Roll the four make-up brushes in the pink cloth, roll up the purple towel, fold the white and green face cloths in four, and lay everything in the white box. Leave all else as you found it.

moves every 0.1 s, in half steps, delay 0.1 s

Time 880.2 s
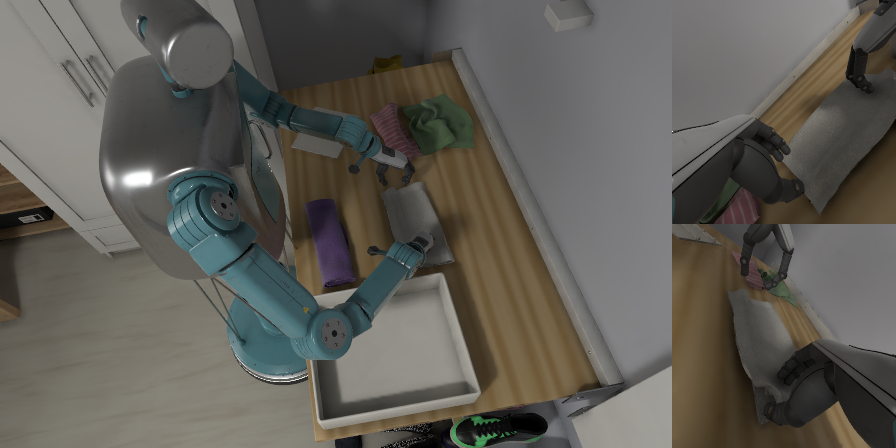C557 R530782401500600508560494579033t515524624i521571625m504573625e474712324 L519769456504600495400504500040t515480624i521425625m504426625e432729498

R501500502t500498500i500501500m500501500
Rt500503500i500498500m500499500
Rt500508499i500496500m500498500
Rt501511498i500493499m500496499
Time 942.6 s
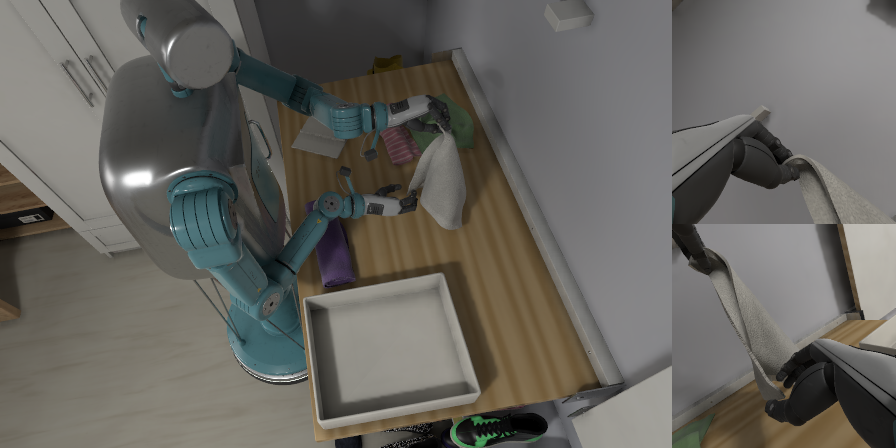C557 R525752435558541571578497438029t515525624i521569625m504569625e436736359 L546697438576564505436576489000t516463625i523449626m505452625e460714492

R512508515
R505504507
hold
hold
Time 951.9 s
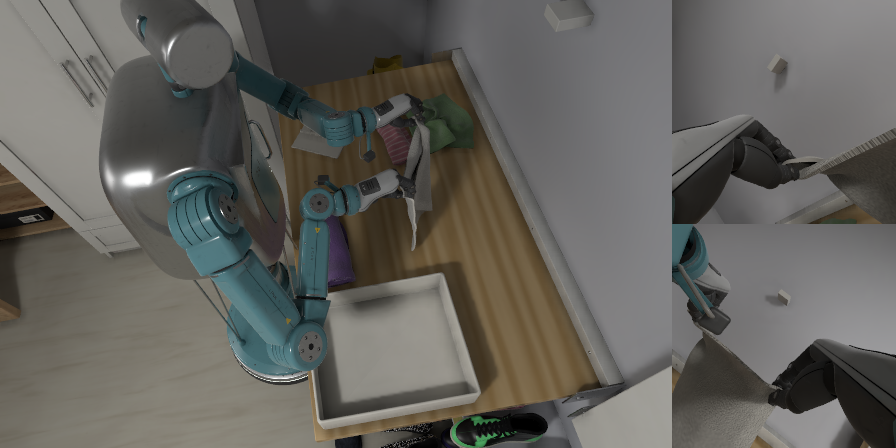C557 R522715407563574524573433514000t516536625i521550626m505548625e461719322 L535715463564571531436571470000t516463625i523449626m505451625e448721498

hold
hold
hold
hold
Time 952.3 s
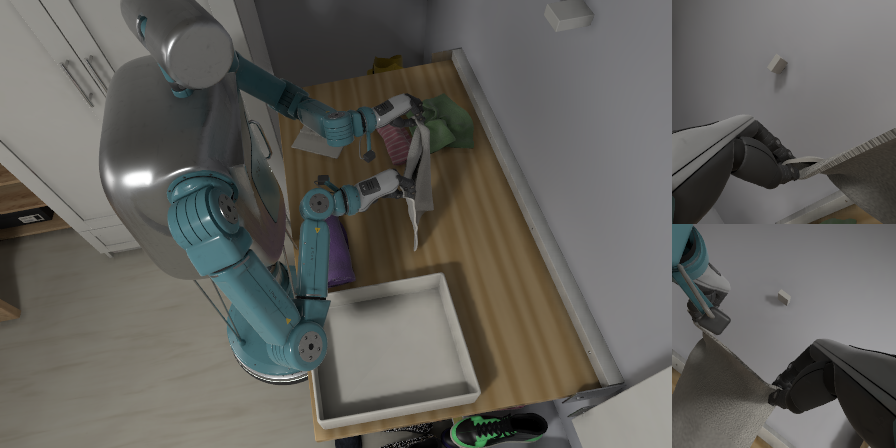C557 R522715407563574524573433514000t516536625i521550626m505548625e461719322 L535715463564571531436571470000t516463625i523449626m505451625e448721498

hold
hold
R505498502496496501500 L500504500497500499500
R512494504491490505500 L498508501494500500500
R522490507486484507500 L498512501492500501500
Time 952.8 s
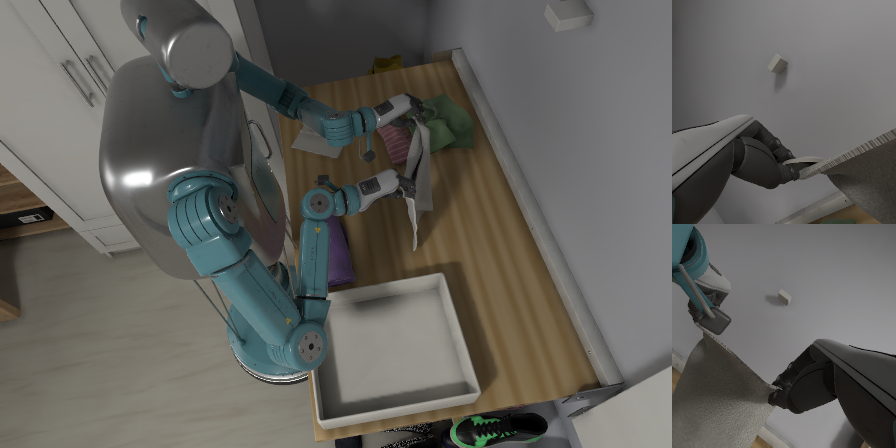C557 R523715407562575524573434517000t516536625i521550626m505548625e464718322 L535715463564571530436570469000t516463625i523449626m505451625e448722498

R527488510482480509500 L498516501490500501500
R527488511480478509500 L496520501487500500500
R526488512478476510500 L494520502485502501500e488504508
R524488515476476509500 L494520502485502501500e489504510
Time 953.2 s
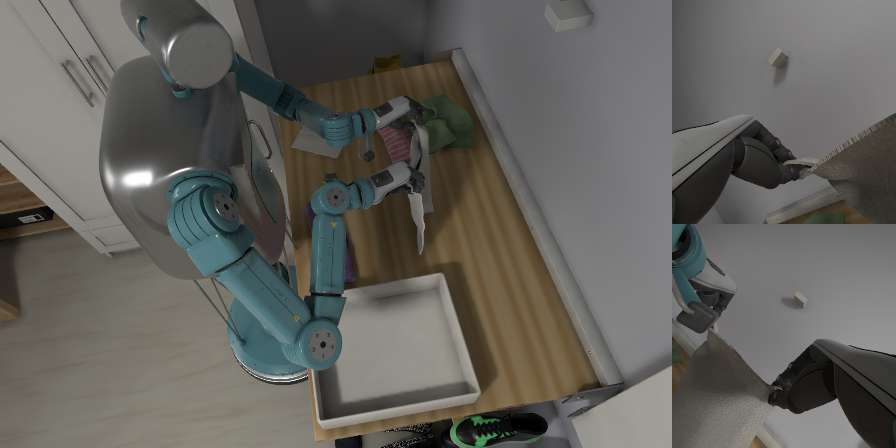C557 R528712409553582521573444538000t516535626i521550626m505548625e473710321 L534719463563574523436567463000t516463625i523449626m505451625e445723499

R524488515475478507500 L496520501485502501500
R522488515477478506500 L494520500484502502500
R521486516477478506500 L494520500484502502500
R519486517474480505500 L494522500484502502500
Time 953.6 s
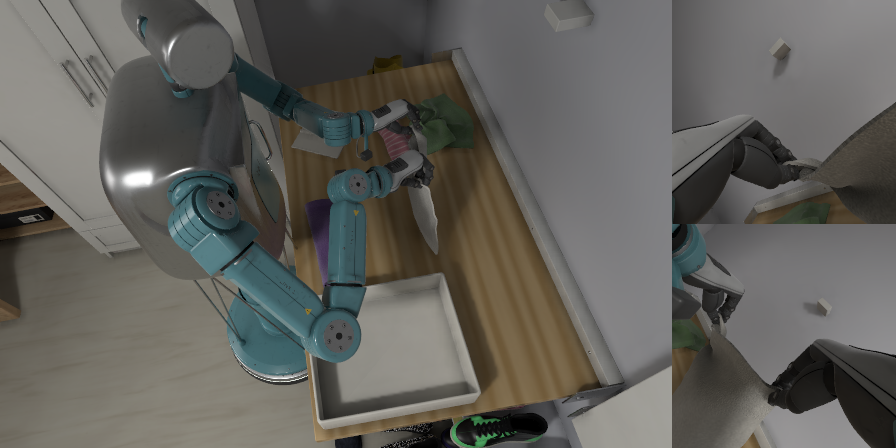C557 R532711412547587515569454556000t516535626i521550626m505547625e483702323 L533723462563576514435562457000t516463625i523449626m505451625e442725500

R517486517473480503500 L494524500484502502500
R517488517473482501500 L491524499482504502500
R515488518472482499500 L490524497481504500500
R514490521471482497500 L490524495479506501500
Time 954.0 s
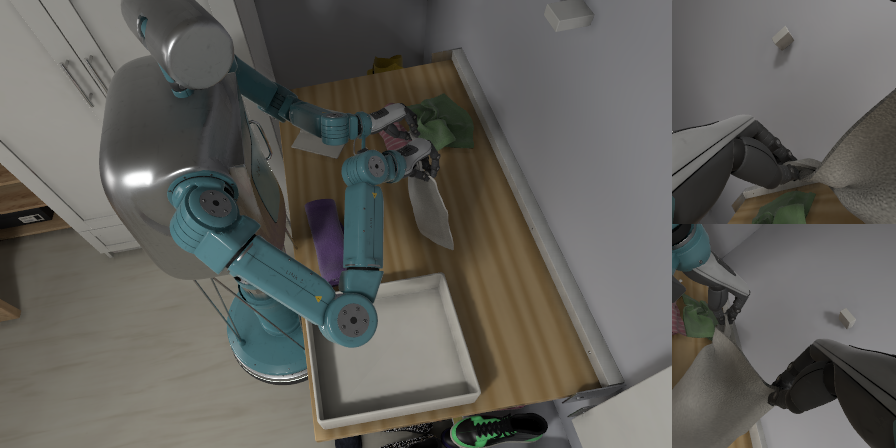C557 R536708415544590502559470575000t516535626i521550625m505547625e490695328 L531729462562578502433555450000t516463625i523449626m505452625e437726501

R512488521471482497500 L490526495479506501500
R512488521473484495500 L490526495478508504500
R512488521473484495500 L489526493478508504500e479500518
R511490524472486493500 L489526493477508502500e480498520
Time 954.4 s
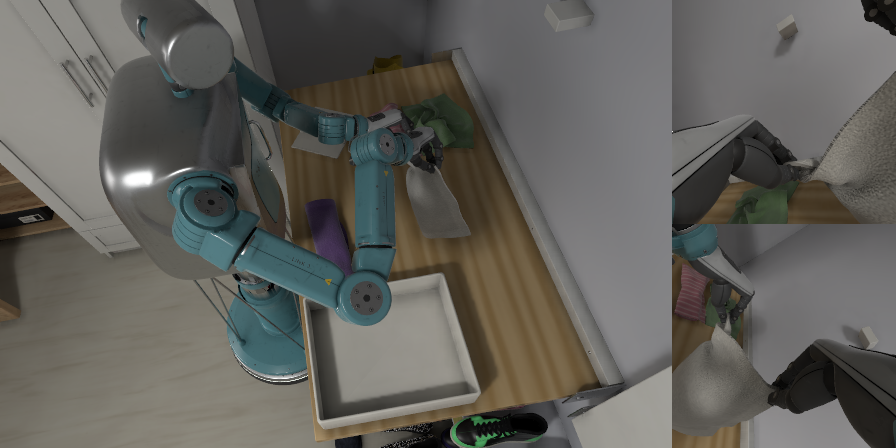C557 R538706419547588491550482585000t516535626i521550625m505547625e497689335 L529733460561578488430547446000t516463625i523450626m505452625e432727504

R509490524471486491500 L488526491477510502500
R509490524473486489500 L490526491477510502500
R509490524473486489500 L490526491478510504500
R507490525472486487500e519468540 L490526491478512504500
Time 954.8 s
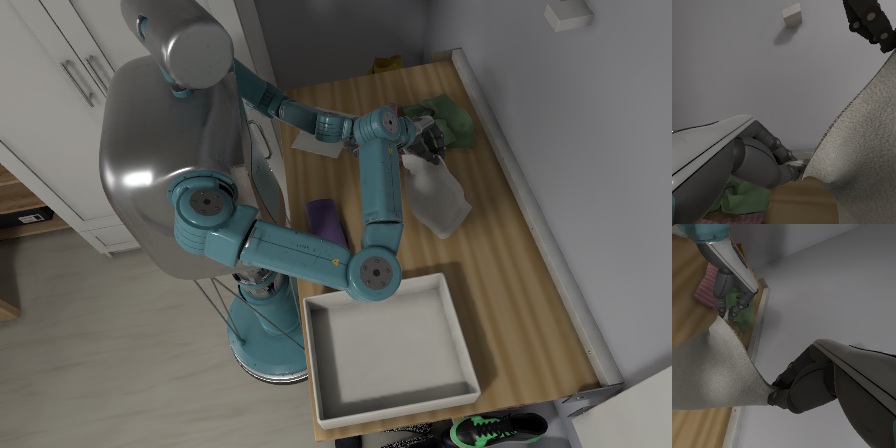C557 R541703424554581479540497592000t517535626i521550625m505547625e501684344 L527739457559576472426537444000t516463625i523450626m505452624e428727508

R506490528474486486500 L488524491477512502500
R504490530475488483500 L488524490475514502500
R504490530474488482500 L489526487475514502500
R503490531475488479500 L491526486475516502500
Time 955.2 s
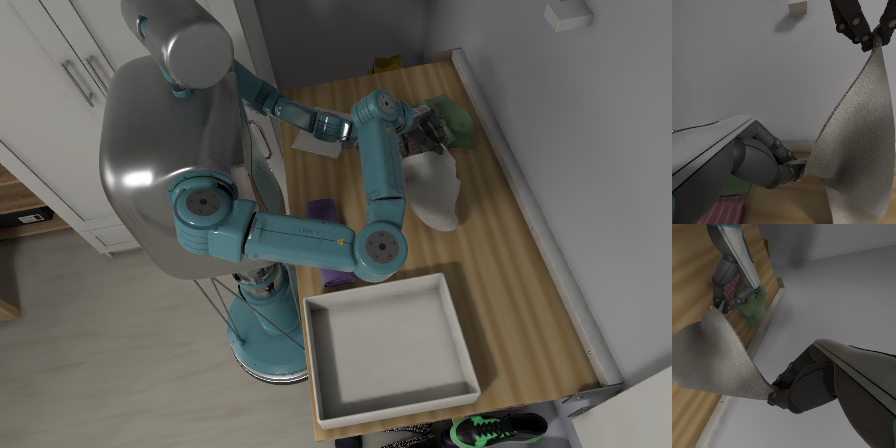C557 R542701430567568469531513594000t517535626i521550625m505547625e504678352 L524744454553570452419525447000t516463625i523450626m505452624e423726511

R503492531480490480500 L491524486478516504500
R502494525483492483500 L491520486480512503500
R502494518489494487500 L492516490486510503500
R501496508495496491500 L496510495492506501500
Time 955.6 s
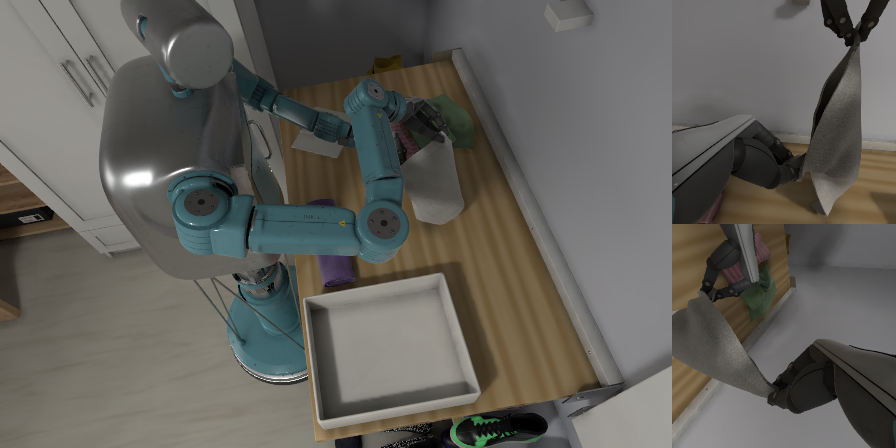C557 R543699435576556465528521594000t517535626i521550625m505547625e505676358 L522748451547563439415517451000t516463625i523450626m505452624e421726514

R499498504
hold
hold
hold
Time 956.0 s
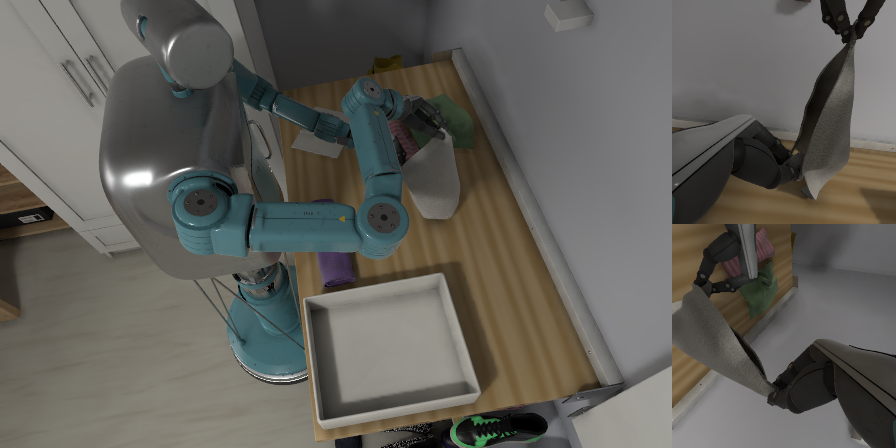C557 R543698435578553466527521594000t517535626i521550625m505547625e505676359 L522748451546562436414515452000t516463625i523450626m505452624e421725514

hold
hold
hold
hold
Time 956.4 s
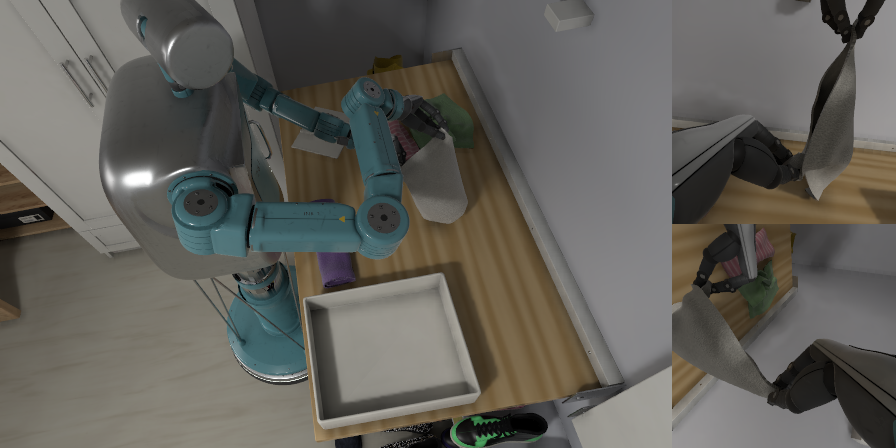C557 R543698435578553466527521594000t517535626i521550625m505547625e505676359 L522748451546562436414515452000t516463625i523450626m505452624e421725514

hold
hold
hold
hold
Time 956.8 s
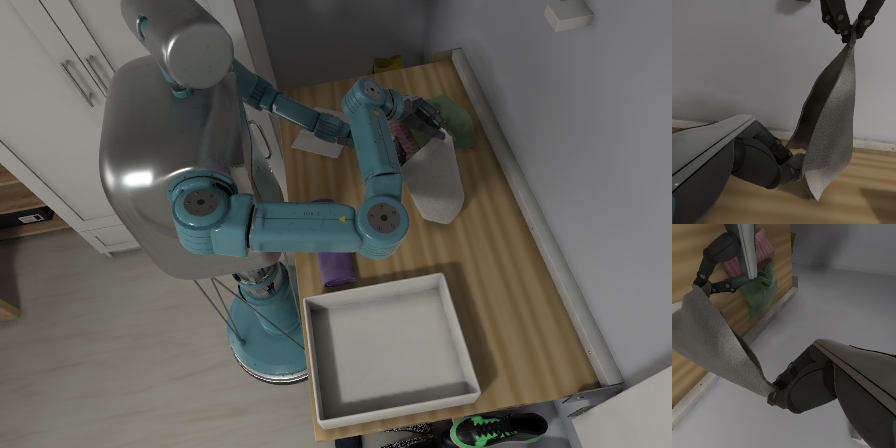C557 R543699435578553466527521594000t517535626i521550625m505547625e505676359 L522748451546562436414515452000t516463625i523450626m505452624e421725514

hold
hold
hold
hold
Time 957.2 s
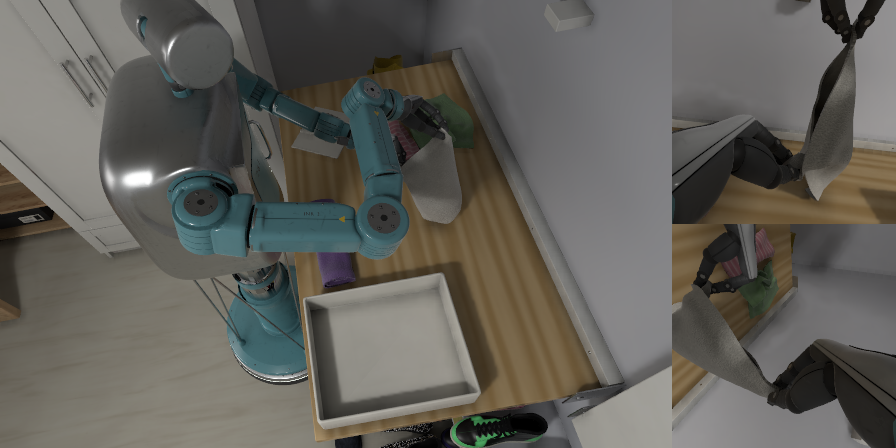C557 R543699435578553466527521594000t517535626i521550625m505547625e505676359 L522748451546562436414515452000t516463625i523450626m505452624e421725514

hold
hold
hold
hold
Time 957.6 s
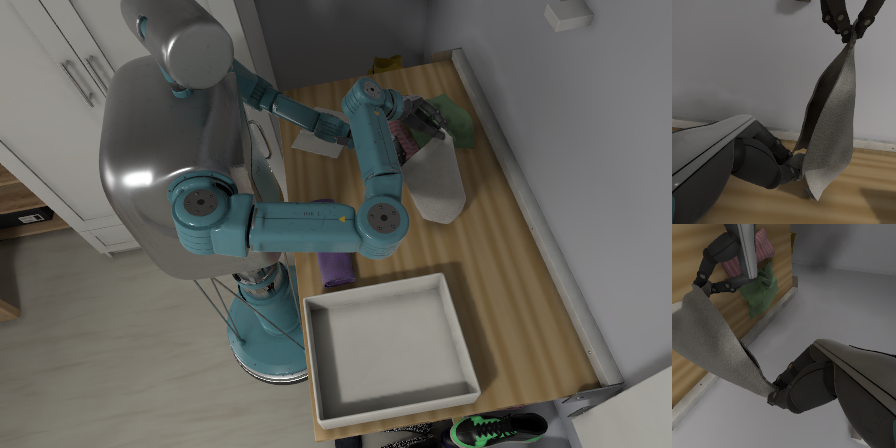C557 R543698435578553466527521594000t517535626i521550625m505547625e505676359 L522748451546562436414515452000t516463625i523450626m505452624e421725514

hold
hold
hold
hold
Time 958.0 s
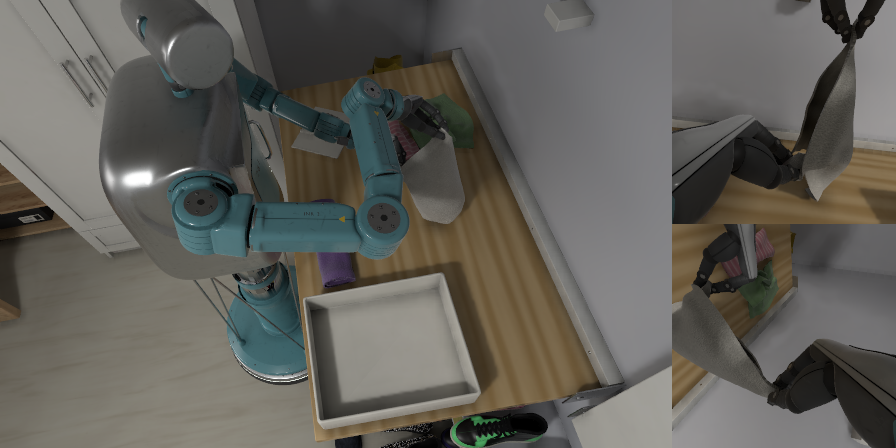C557 R543698435578553466527521594000t517535626i521550625m505547625e505676359 L522748451546562436414515452000t516463625i523450626m505452624e421725514

hold
hold
hold
hold
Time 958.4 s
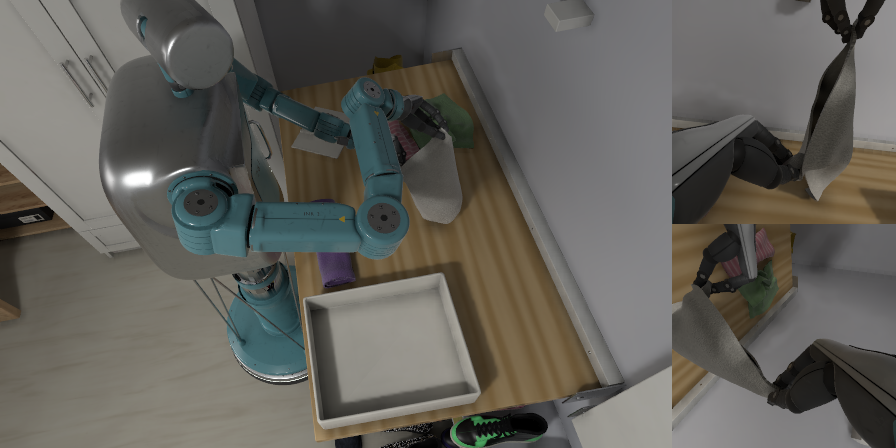C557 R543698435578553466527521594000t517535626i521550625m505547625e505676359 L522748451546562436414515452000t516463625i523450626m505452624e421725514

hold
hold
hold
hold
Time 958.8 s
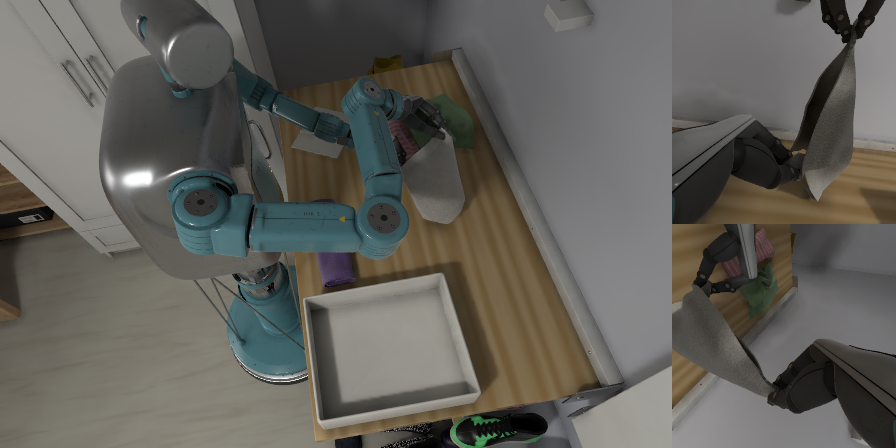C557 R543698435578553466527521594000t517535626i521550625m505547625e505676359 L522748451546562436414515452000t516463625i523450626m505452624e421725514

hold
hold
hold
hold
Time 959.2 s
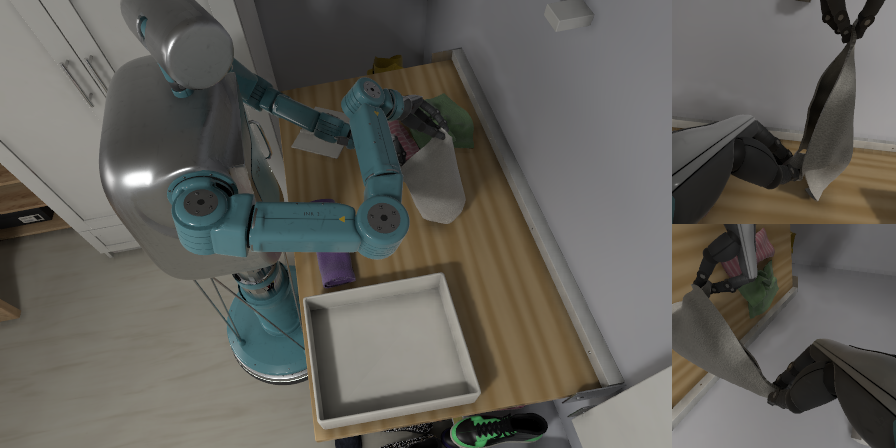C557 R543698435578553466527521594000t517535626i521550625m505547625e505676359 L522748451546562436414515452000t516463625i523450626m505452624e421725514

hold
hold
hold
hold
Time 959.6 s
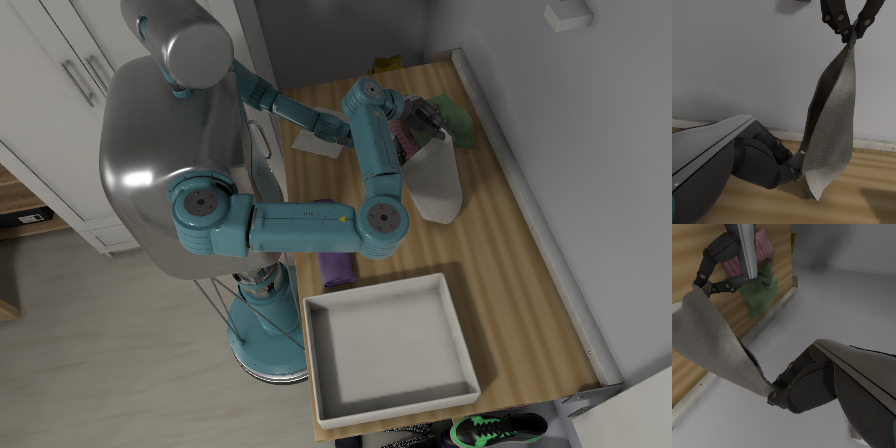C557 R543698435578553466527521594000t517535626i521550625m505547625e505676359 L522748451546562436414515452000t516463625i523450626m505452624e421725514

hold
hold
hold
hold
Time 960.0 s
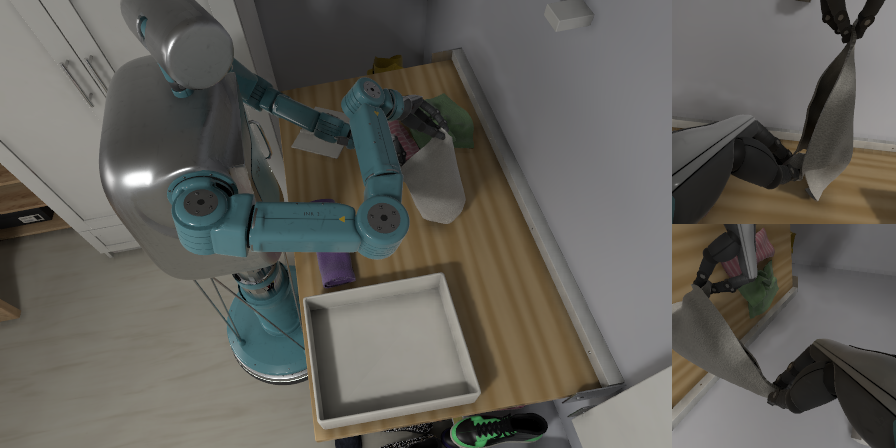C557 R543698435578553466527521594000t517535626i521550625m505547625e505676359 L522748451546562436414515452000t516463625i523450626m505452624e421725514

hold
hold
hold
hold
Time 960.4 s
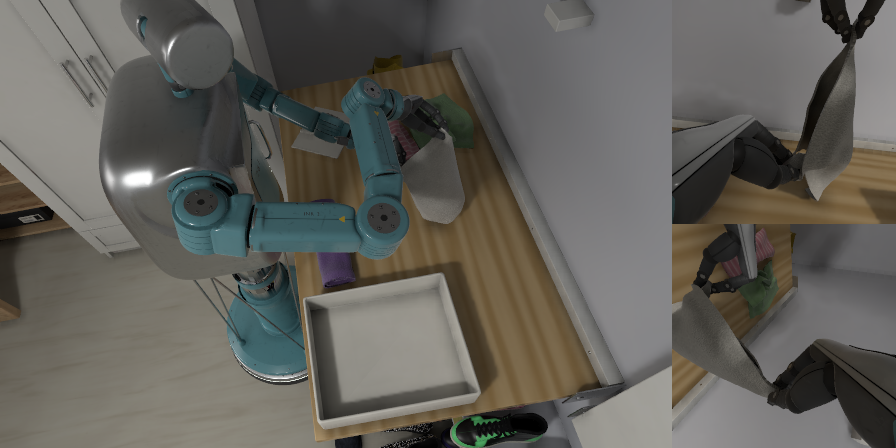C557 R543698435578553466527521594000t517535626i521550625m505547625e505676359 L522748451546562436414515452000t516463625i523450626m505452624e421725514

hold
hold
hold
hold
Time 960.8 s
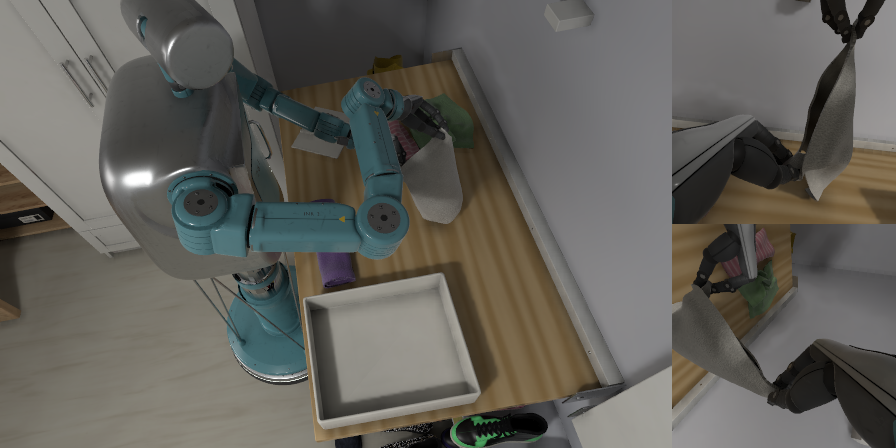C557 R543698435578553466527521594000t517535626i521550625m505547625e505676359 L522748451546562436414515452000t516463625i523450626m505452624e421725514

hold
hold
hold
hold
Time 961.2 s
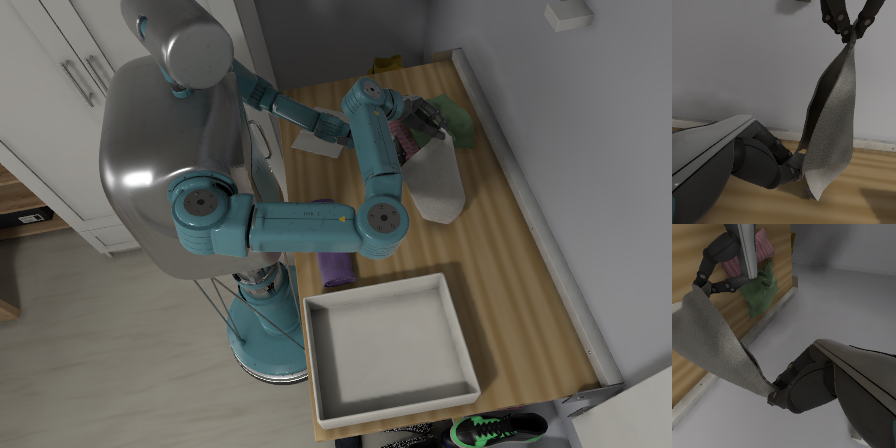C557 R543698435578553466527521594000t517535626i521550625m505547625e505676359 L522748451546562436414515452000t516463625i523450626m505452624e421725514

Lt502476491i497513494m499503498
Lt500492496i499497500m499492500
Lt499509499i500484500m499480501
Lt500516499i499482500m500483500
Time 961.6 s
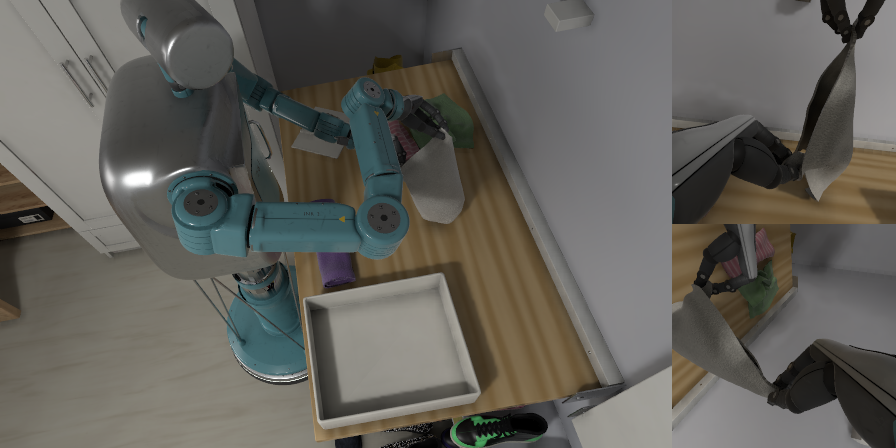C557 R543698435578553466527521594000t517535626i521550625m505547625e505676359 L522748451546562436414515452002t516461624i522444626m504444624e421725514

Lt499519500i498480499m500483501
Lt500511500i499490499m500492500
Lt500504500i500498499
Lt500500501i500502500
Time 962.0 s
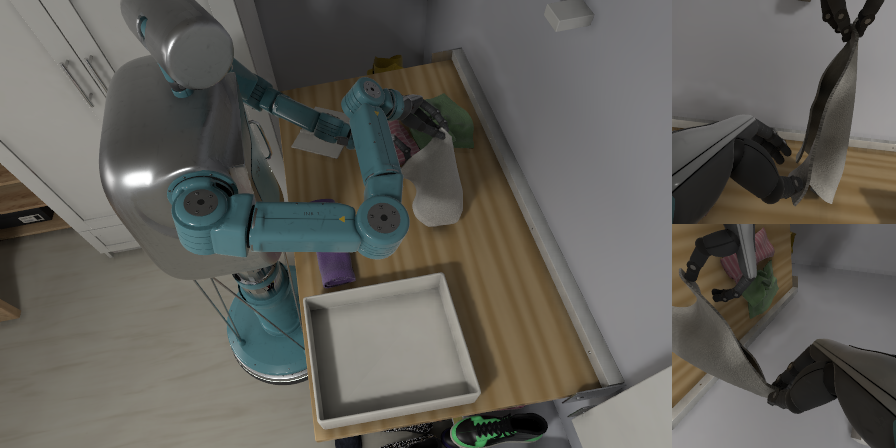C557 R543698435578553466527521594000t517535626i521550625m505547625e505676359 L522749451546562437414515452035t515478624i521427625m504429625e421725514

L494492506
L486480520t500499500
L477470532
L474464535e485472546
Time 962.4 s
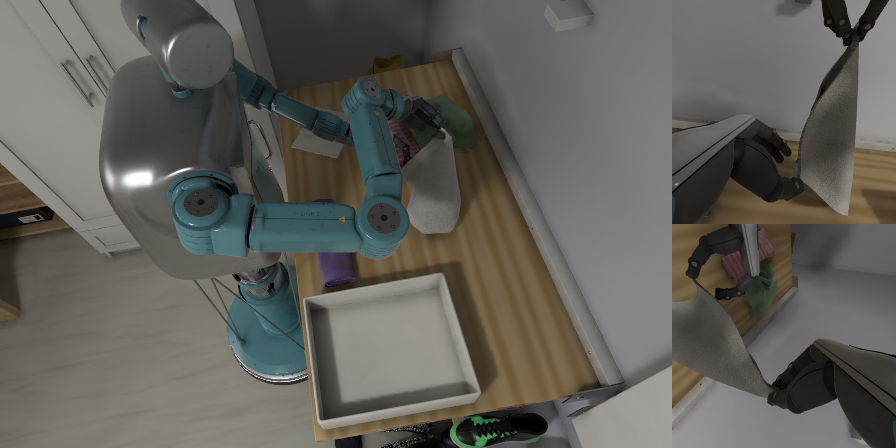C557 R543698435578553466527521594000t517535626i521550625m505547625e505676359 L520746453546562437414515452034t515478625i521429626m504429625e418723518

L475466532
L480472528
L488484519
L494492508
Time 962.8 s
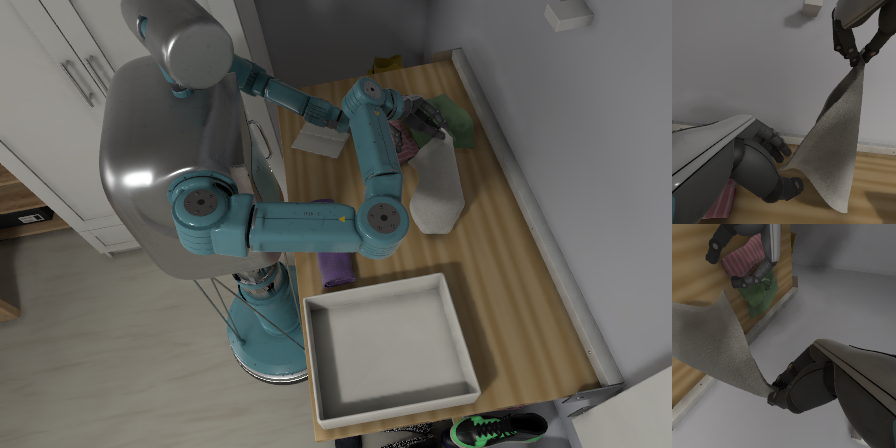C557 R543698435578553466527521594000t517535626i521550625m505547625e505676359 L515740460546562437414515452034t515478624i521429626m504428625e415718525

hold
hold
hold
hold
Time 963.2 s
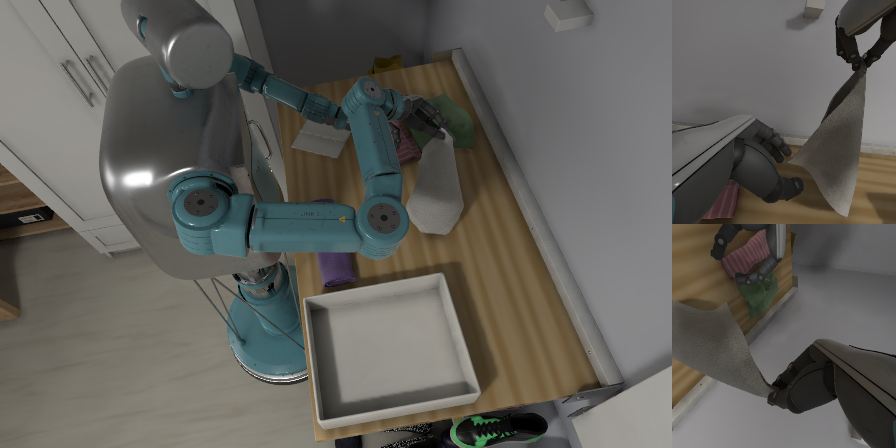C557 R543698435577553466527521594000t517535626i521550625m505547625e505676359 L515739460546562436414515452034t515478624i521429626m504428625e415718526

hold
hold
hold
hold
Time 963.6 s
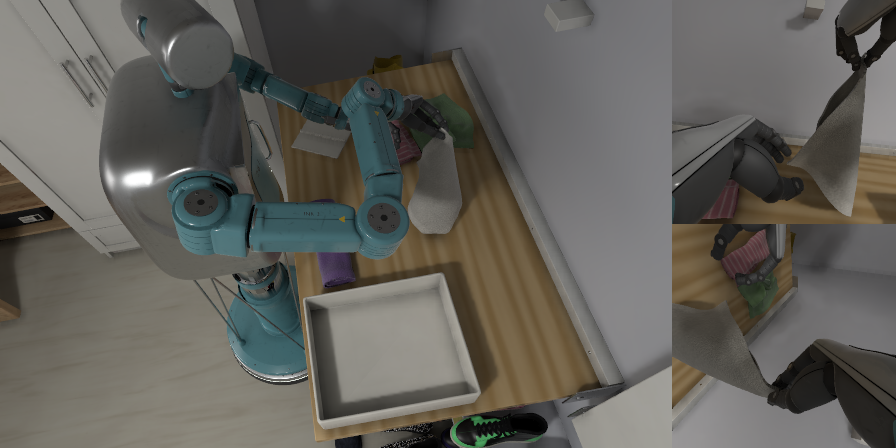C557 R543698435578553466527521594000t517535626i521550625m505547625e505676359 L515739460546562436414515452034t515478624i521429626m504428625e415718526

hold
hold
hold
hold
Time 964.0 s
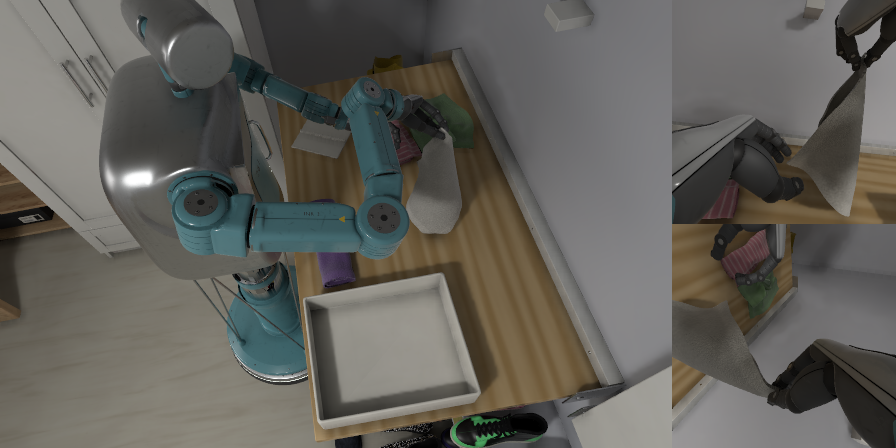C557 R543698435578553466527521594000t517535626i521550625m505547625e505676359 L515739460546562436414515452034t515478624i521429626m504428625e415718526

hold
hold
hold
hold
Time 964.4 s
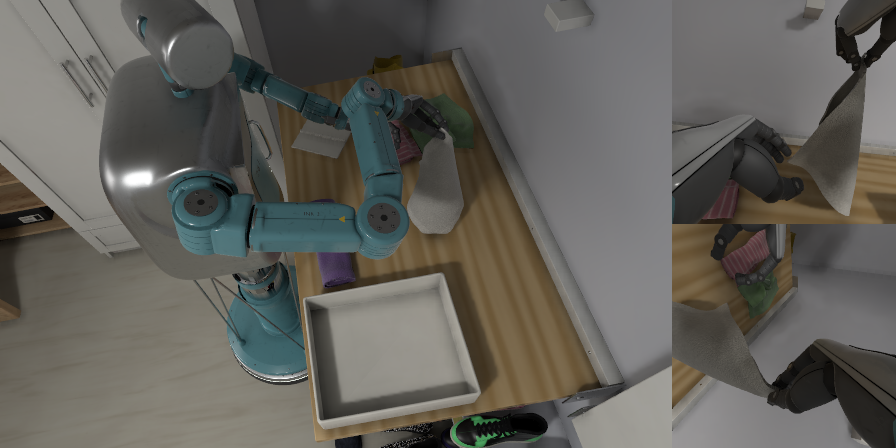C557 R543698435578553466527521594000t517535626i521550625m505547625e505676359 L515739460546562436414515452034t515478624i521429626m504428625e415718526

hold
hold
hold
hold
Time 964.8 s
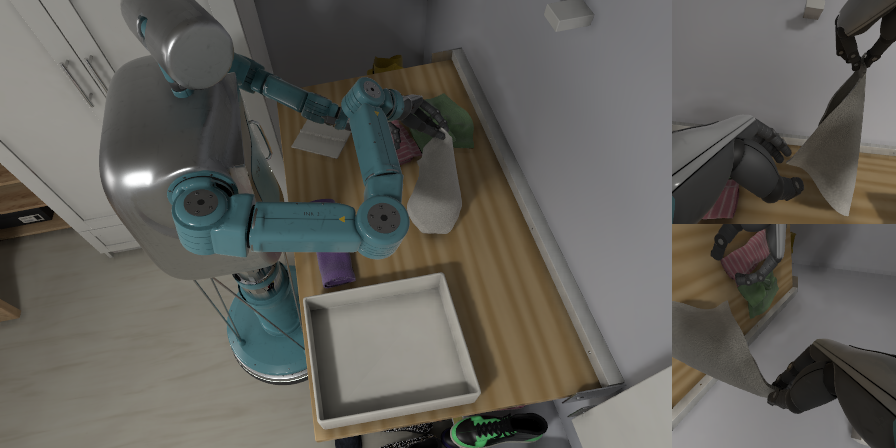C557 R543698435578553466527521594000t517535626i521550625m505547625e505676359 L515739460546562436414515452034t515478624i521429626m504428625e415718526

hold
hold
hold
hold
L507504508498504501500
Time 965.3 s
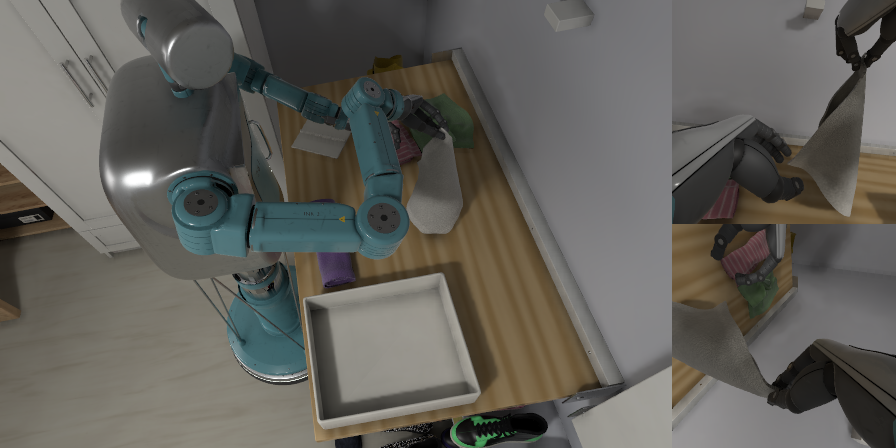C557 R543698435578553466527521594000t517535626i521550625m505547625e505676359 L515739460546562436414515452034t515478624i521429626m504428625e415718526

L518508519494508500500t500499500i500501500m500501500
L527514528488512502500t500497499i500503499
L534518530484514504500t500498500i500501500
L538520529484516502500t500498500i500502500
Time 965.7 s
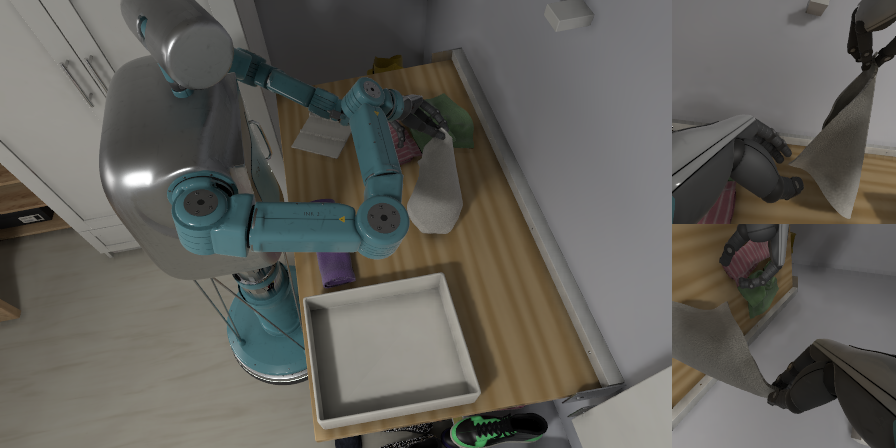C557 R543698435578553466527521594000t517535626i521550625m505547625e505676359 L521742465539556427409510459031t515476624i521431625m504429625e419713530

L540520522484518502500t500494499i500504499m500501500
L539522514482518502500t500500501i500501500m500500501
L541524509482520504500t500495499i500503499m500502500
L542528498482520504500t500502501i500498501
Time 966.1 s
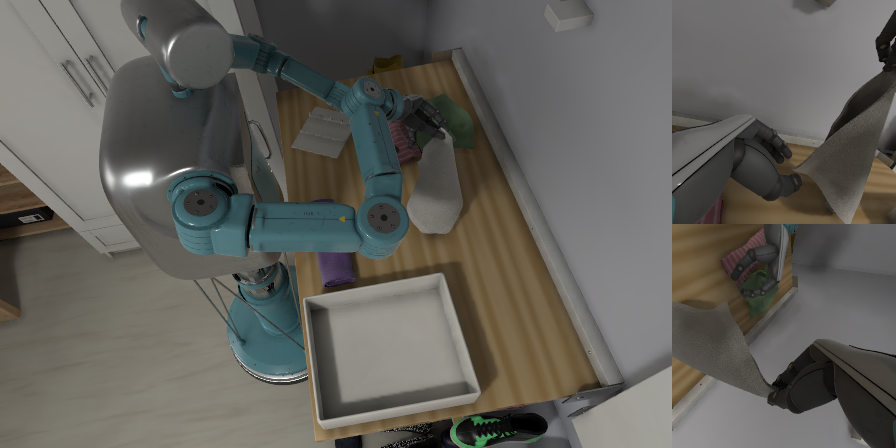C557 R543698435578553466527521594000t517535626i521550625m505547625e505676359 L528746467529548417405505470027t515473624i521433625m504430625e430705534

L543528491484518504500m500502500
L532526478490514501500
L519522470496508499500
L509522461498502501500
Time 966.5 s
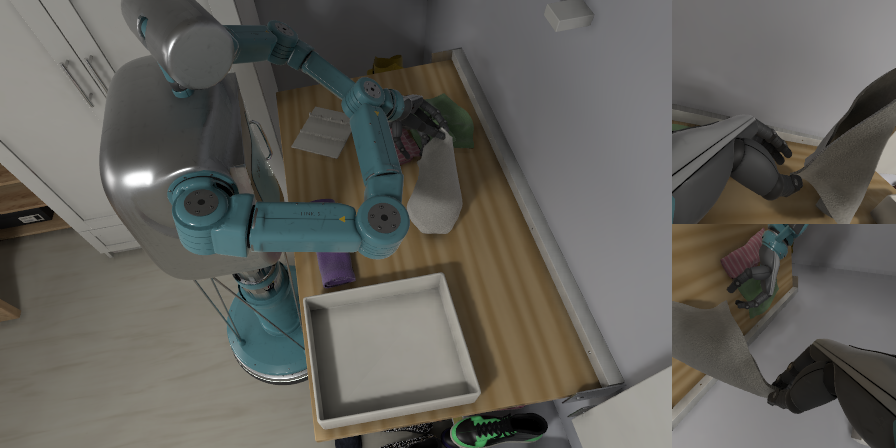C557 R543698435577553466527521594000t517535626i521550625m505547625e505676359 L534751464520541411402502479028t515474625i521431626m504432625e444700531

L509520459
L509516465
L506512475
L502506487
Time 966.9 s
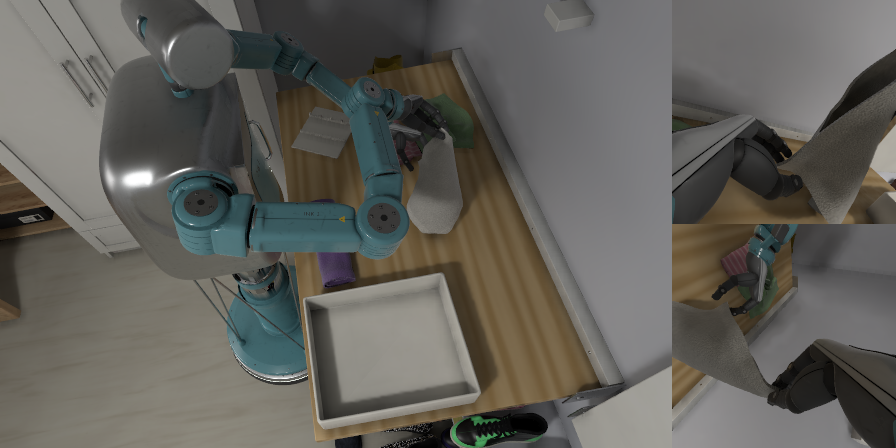C557 R543698435577553466527521594000t517535626i521550625m505547625e505676359 L536754457520541411402502479028t515475625i521431626m504432625e447705525

hold
hold
L500500500
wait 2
L503500501t500499500i500501500
L504500501t500493499i500505499m500502500
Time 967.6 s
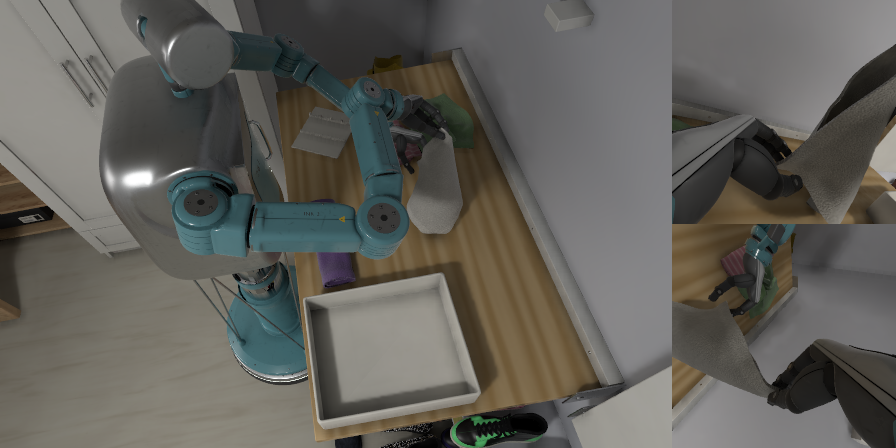C557 R543698435578553466527521594000t517535626i521550625m505547625e505676359 L536755456520541411402502479028t515474625i521431626m504432625e447705525

Lt500497500i500503500
L503500501t500495500i500505500m500505500
Lt500497500i500504500m500505500
Lt500496500i500505500m500505500
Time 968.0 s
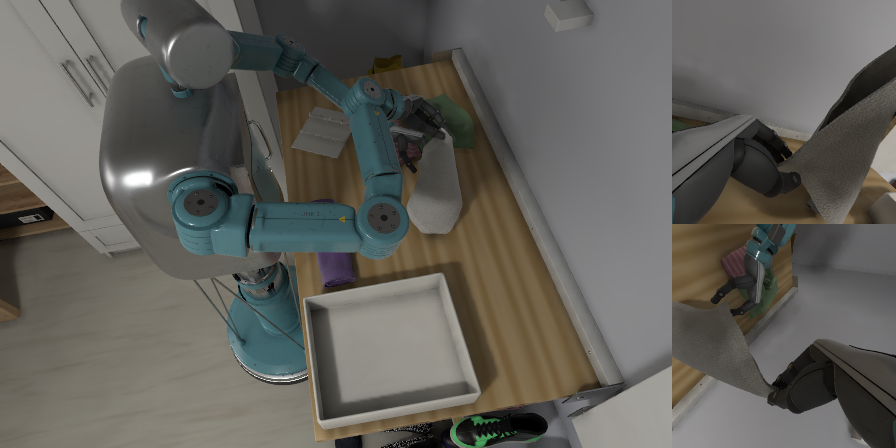C557 R543698435578553466527521594000t517535626i521550625m505547625e505676359 L537754456520541411402502479017t515469624i521437625m504436625e447705525

Lt500495499i500504499m500502499
Lt501487496i500509497m500504498
Lt500499500i500501500m500501500
Lt500496499i500503500m500502500
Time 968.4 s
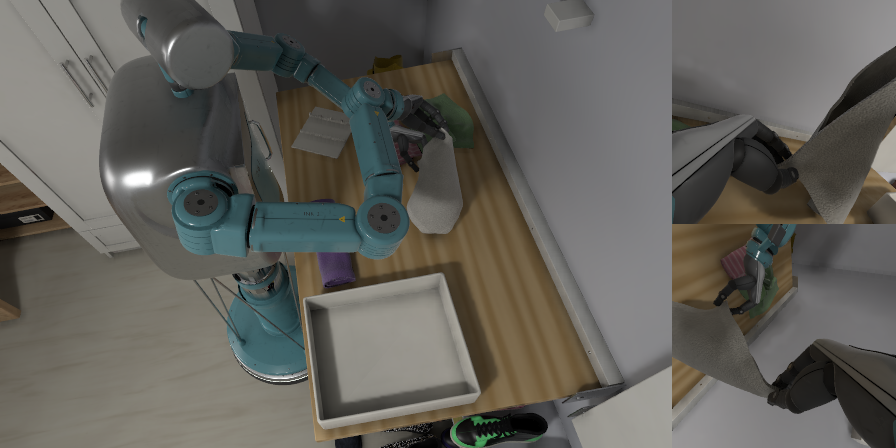C557 R543698435578553466527521594000t517535626i521550625m505547625e505676359 L537754456520541411402502479005t516461623i521443624m504440624e447705525

Lt499502501i500500501m500502501
Lt499499501i500503501m500504501
Li500503501m500504501
Lt500498501i500504500m500505500
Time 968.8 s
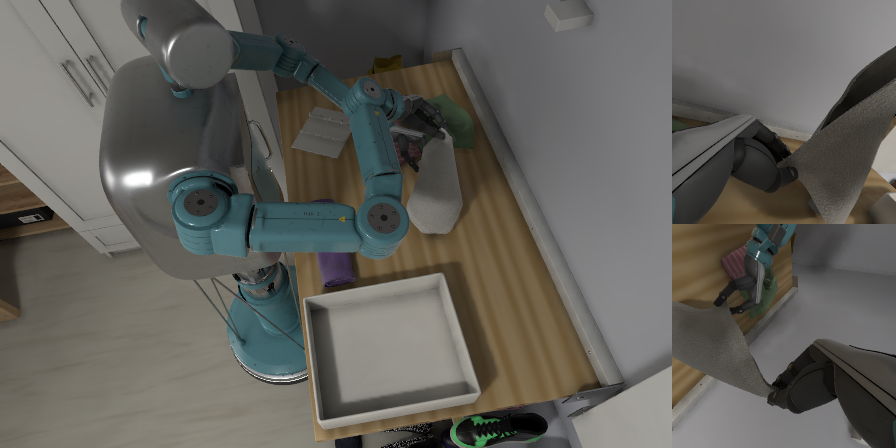C557 R543698435578553466527521594000t517535626i521550625m505547625e505676359 L537754456520541411402502479004t515463624i521444626m504444626e447705525

Lt500496500i500506499m500506499
Lt500495500i500507499m500506500
Lt500494500m500506500
Lt500498499i500504499m500506499
